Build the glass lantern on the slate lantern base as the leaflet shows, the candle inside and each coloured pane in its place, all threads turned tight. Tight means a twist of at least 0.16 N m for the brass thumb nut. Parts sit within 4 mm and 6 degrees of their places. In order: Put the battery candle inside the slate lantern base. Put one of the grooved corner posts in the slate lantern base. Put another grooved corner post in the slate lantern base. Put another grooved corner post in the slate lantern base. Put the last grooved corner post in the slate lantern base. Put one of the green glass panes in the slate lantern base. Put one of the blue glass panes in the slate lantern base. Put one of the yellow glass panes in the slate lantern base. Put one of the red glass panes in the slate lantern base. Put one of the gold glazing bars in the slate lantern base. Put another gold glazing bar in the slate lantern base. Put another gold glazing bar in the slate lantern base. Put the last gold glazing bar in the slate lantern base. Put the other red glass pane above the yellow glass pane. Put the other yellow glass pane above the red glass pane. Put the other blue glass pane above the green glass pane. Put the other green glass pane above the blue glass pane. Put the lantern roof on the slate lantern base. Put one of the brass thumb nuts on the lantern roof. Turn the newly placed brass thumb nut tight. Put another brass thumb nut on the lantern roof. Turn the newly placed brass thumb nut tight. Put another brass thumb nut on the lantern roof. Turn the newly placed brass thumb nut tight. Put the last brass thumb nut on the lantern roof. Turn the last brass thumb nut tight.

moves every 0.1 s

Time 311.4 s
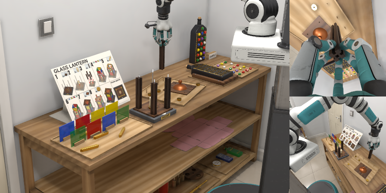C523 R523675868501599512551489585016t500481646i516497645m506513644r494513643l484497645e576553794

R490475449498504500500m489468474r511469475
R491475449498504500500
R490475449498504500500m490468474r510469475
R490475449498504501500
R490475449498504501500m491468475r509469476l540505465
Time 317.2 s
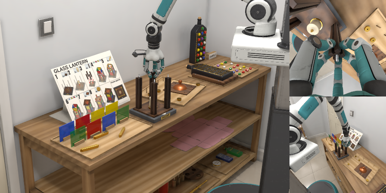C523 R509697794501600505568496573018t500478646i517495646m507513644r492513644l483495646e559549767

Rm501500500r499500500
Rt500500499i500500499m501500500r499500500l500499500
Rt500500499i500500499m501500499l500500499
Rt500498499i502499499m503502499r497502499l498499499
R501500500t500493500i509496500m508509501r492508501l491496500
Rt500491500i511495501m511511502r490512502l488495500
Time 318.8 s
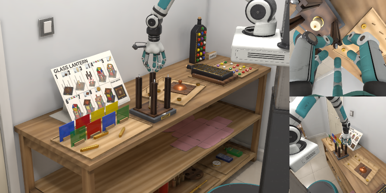C523 R509686794500600505568496573044t500470646i529491646m518524647r482524647l471491647e563542765

R501478500
R501484500
R501491500
R501496501
hold
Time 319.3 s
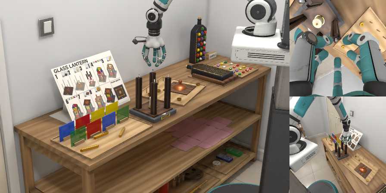C523 R509680794501600505568496573044t500470646i529491646m518524647r482524647l471491647e567538764

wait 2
Rt500496501i505498503m502503501r498503501l495498502
Rt500481506i526492506m511516505r489515505l477493505
Rt500460505i549484502m524533504r476533504l451484502
Rt500449500i569478486m530541500r471541500l430477487
Rt500462495m525534495r475534495
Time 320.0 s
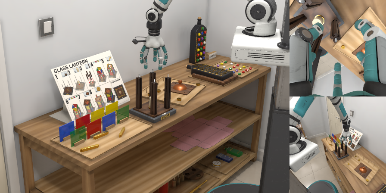C523 R509680795501600505568496573116t500432652i574476650m538553652r462553652l426476651e567538764

Rt500476494l468490484
Ri514495491l487496490
Ri509497493
Rt500501500i508497493r500501500l491497492
R501497500t500510500m498497500r502497500l491497492
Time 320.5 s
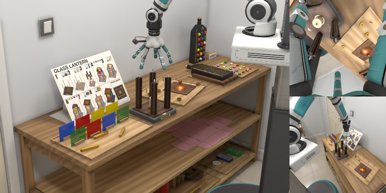C523 R509680795501600505568496573158t500408646i608465633m552572647r447572647l396466637e567538764

R501493500t500513500m496494500r505494500
R501493500t500512500m494492500r506492500
R501496500t500508500m494492500r506492500
Rt500506500m494491500r506492500
Rt500505500m494491500r506491500
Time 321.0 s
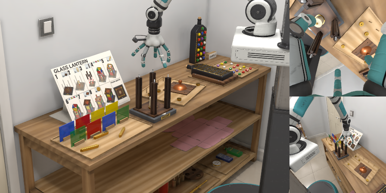C523 R509678795501600505568496573137t500425647i612463629m545563647r455562647l390464632e567537763

Rt500504500m494491500r506491500
Rt500505500m493491500r506491500
Rt500506500m493491500r507491500 B500501500
Rt500507500m493491500r507491500 B502505500
Rt500508500m493491500r507491500 B505513500
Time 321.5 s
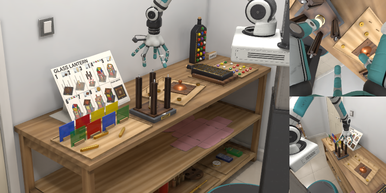C523 R509678794500600505568496573107t500434647i612463629m535548647r465548647l390464632e567537763

Rt500508500m493491500r507491500 B508522500
Rt500508500m493490500r507491500 B511530500
Rt500508500m493490500r507491500 B513537500
Rt500509500m493490500r507490500 B516545501
Rt500510500m493490500r507490500 B518551501
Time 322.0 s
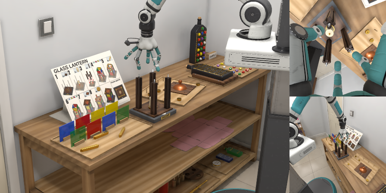C523 R499678779501600505568496573076t500447647i612463629m524534647r475534647l390464632e557537747

Rt500511500m493490500r507490500 B520556500
Rt500511500m493490500r507490500 B522560500
Rt500511499m493490499r507490499 B523563500
Rt500511499m493490499r507490499 B523565501
Rt500511500m496495500 B523565501
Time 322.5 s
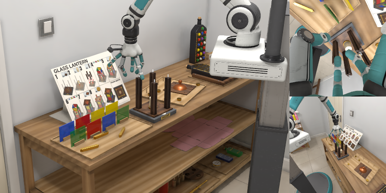C523 R479678749501600505568496573041t500464646i612463629m514520647r485520647l390464632e538537718

Rt500511500m497496500 B523565500
Rt500511500m497496500r503496500 B523564500
Rt500511500 B522561501
Rt500503498i500500501m497496498r502497498 B521556501
Rt500513493i498501502m491488493r509488493l500500499 B519551500
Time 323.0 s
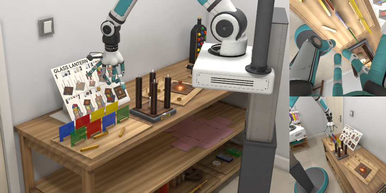C523 R459678718501600506568495573020t500480646i613463629m510514646r490514646l390464632e518537688

Rt500502500i501500500m500500501r500500501l497499497 B516546500
Rm502503502r498502502l497499497 B514539500
Rt500497504i501500499r497505503 B511532500
Rt500507496i497501503m496495496r505494496l498499498 B508524500
Rt500501500i499500500m501501500r500501500l496499496 B505515500
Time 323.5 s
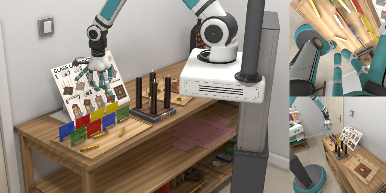C523 R448678701501600506568495573015t500484645i612464629m509512646r491512646l390464632e507537670

Rt500499501r499502501 B503506500
Ri501499499
Rm501502501
hold
hold
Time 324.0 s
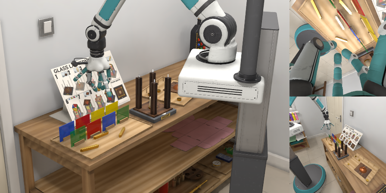C523 R447678700501600505568496573018t500483646i613463629m510514646r490513647l390464632e506537669

hold
hold
hold
R504502506500495500500
R507506512500488500500
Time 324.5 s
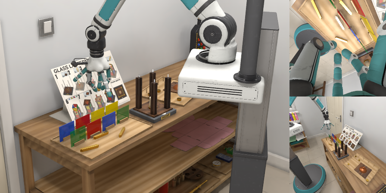C523 R448678701501600505566496575018t500483646i613463629m510514646r490513647l390464632e506537669

R511511518500481500500
R514515523500475500500
R517519530500470500500
R519523534501466500500
R520524536501463500500
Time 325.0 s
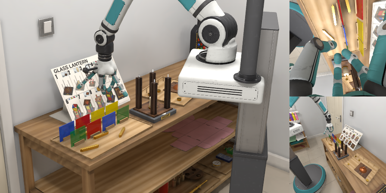C523 R455688715498600505523495597018t500483646i613463629m510514646r490514647l390464632e506542679

R521525536501462500500
R521526536502462500500
R521526536502462500500
R520525535502462500500
R519524533503464500500
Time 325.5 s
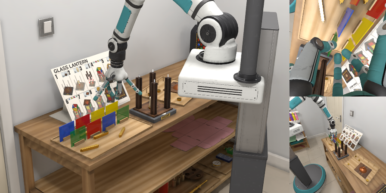C523 R465702735495600505454493588018t500483646i613463629m510514646r490514647l390464632e508553694

R516521528503470500500
R513517522502476500500
R509513515502483500500
R506511509501489500500
R503511503501495500500
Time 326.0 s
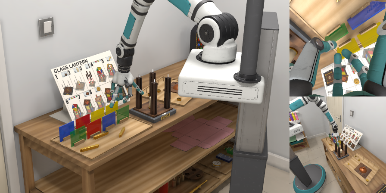C523 R470711745493600505424491564018t500483646i613463629m510514646r490514647l390464632e510562703

R502511500
R501507499
hold
hold
hold
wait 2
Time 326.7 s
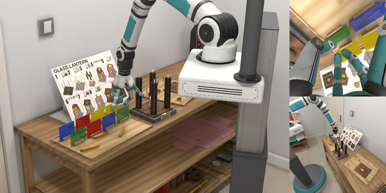C523 R471715746493600506422491562018t500483646i613463629m510514646r490514647l390464632e510565703

R500499498
hold
hold
hold
R502504502
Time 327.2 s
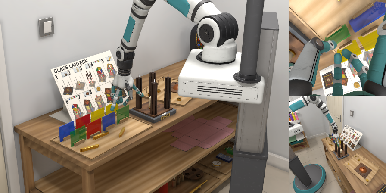C523 R471715746493600506422491562018t500483646i613463629m510514646r490514647l390464632e510565703

R504511503
R503515502500501500500
R502515501t500501500m499499500r501499500l498499497
R501513500500500500500t500505500m497496500r503496500
R501509500
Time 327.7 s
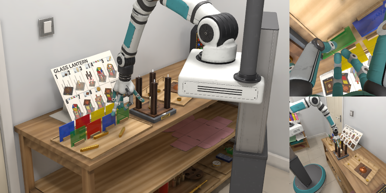C523 R471723747493600505422491562013t500486647i613463629m509512647r491512647l391465633e509571706

R501504499t500505500m497496500r503496500
Rt500505500m497496500r503495500
R500499499t500505500m497496500r503495500
Rt500505500m496495500r505494501
Rt500500499m495495502r503497500
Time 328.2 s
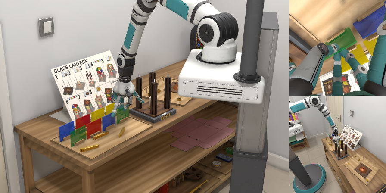C523 R471724747493600506422491562004t500491648i613463629m507508649r493508650l391465633e508572706

Rt500512492i499501501m492490492r509489491l497499497
Rt500524481i496502504m485481480r516480480l500500499
Rt500532473i494502505m481475470r520475472l503501502
R501497500t500530475i494502505m481476474r519475475l505501504
R501489499i494502505l504501503
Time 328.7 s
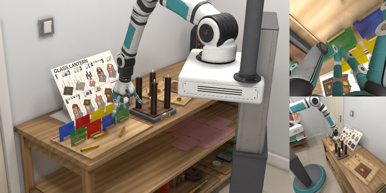C523 R471723747493600506422491562000t500494645i606465635m506507647r495507647l398467638e509572706

R501479499i494502505
R501466499i494502505r518474475l501501501
R502456500500502500500
R504448502499506499500
R508445504499512499500
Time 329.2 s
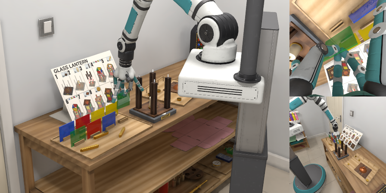C523 R473702748493600506426491567000t500494645i600467640m506507647r495507647l400468640e513557701

R513444507499520499500
R517447510499528499500
R521453513500534498500
R524460515500538498500
R525468515500540499500
